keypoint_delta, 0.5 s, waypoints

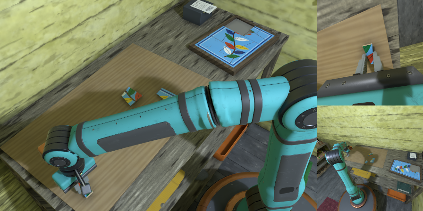R -227 821 382, 0 100 0, -67 1 -74, 18. Camera 856, 0 76 65, 100 0 0

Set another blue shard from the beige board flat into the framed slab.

R600456622490501499508501498
